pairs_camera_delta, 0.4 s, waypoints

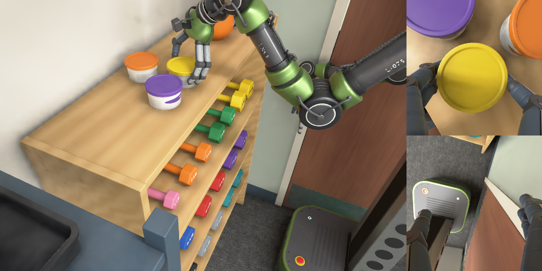R 444 -71 1409, -5 75 66, 10 -66 75, 126, tips 0 -75 146, 12 74 147, -12 74 147. L -50 -173 781, -35 77 53, -59 -62 52, 76, tips 0 46 145, 12 -46 147, -12 -47 147. Camera 1672, 2 -75 -66

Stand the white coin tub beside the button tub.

R: position x=+0 y=+0 z=+0 | L: position x=+0 y=+2 z=+2 rotation rx=+0.1 ry=+0.0 rz=+0.1 grip=+5 thumb thumb_x=+0 thumb_y=+3 thumb_z=+0 index index_x=+0 index_y=-4 index_z=+0 middle middle_x=+0 middle_y=-3 middle_z=+0
